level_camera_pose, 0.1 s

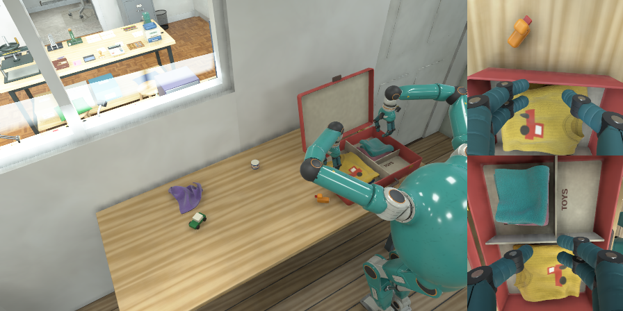R 685 1109 1337, 0 100 0, 48 0 -88, 29, tips 0 -24 145, 12 23 147, -12 22 146. L 381 1168 1167, -1 100 1, -48 -1 88, 40, tips 0 29 146, 12 -28 147, -12 -28 147. Base. Camera 1334, -6 67 74, 100 9 0
R671777584500600500548500412029t500500500i500500500m500500500 L595792542499600501452499588040t500500500i500500500m500500500 B500500500

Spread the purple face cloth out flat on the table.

B500522501
